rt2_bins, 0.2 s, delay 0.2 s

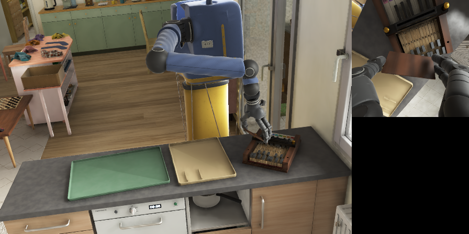R 756 23 167, -6 14 -99, 89 45 1, 119, tips 0 -74 176, 15 63 179, -15 72 177. Base. Camera 2308 -621 1131, -88 14 -45, 19 98 -8

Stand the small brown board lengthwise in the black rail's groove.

0 117 159 126 121 121 161 81 128 128 128 128 128 128 128 128 128 128 128 128
